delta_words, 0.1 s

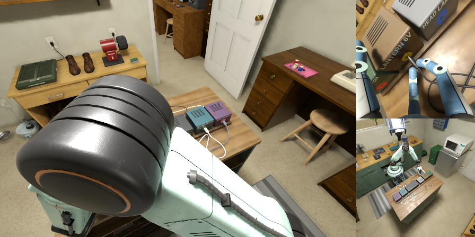R -271 613 246, -15 72 67, 51 64 -57, 70, tips 0 -107 132, 14 3 148, -8 -2 142. Base. Camera 1527, 0 75 67, 100 0 0

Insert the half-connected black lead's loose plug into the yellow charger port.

R left 1 away 1 close 15t500500500i486497493m515500492 B500500500
